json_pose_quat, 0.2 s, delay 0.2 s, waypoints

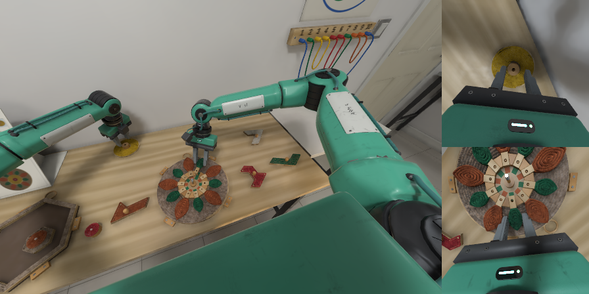R 492 -63 849, -28 21 -94, 58 81 1, 31. L 724 247 852, 15 19 -97, 78 -63 0, 40. Base. Camera 130 -25 1343, 62 -22 -75, -33 -94 0
{"right": {"position": [0.492, -0.063, 0.849], "rotation": [0.169, -0.301, -0.937, -0.059], "gripper": 0.031}, "left": {"position": [0.724, 0.247, 0.852], "rotation": [0.053, -0.895, -0.429, -0.110], "gripper": 0.040}, "base": [0.000, 0.000, 0.000]}

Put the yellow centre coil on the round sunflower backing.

{"right": {"position": [0.491, -0.065, 0.840], "rotation": [0.168, -0.308, -0.935, -0.056], "gripper": 0.028}, "left": {"position": [0.722, 0.249, 0.838], "gripper": 0.048}}
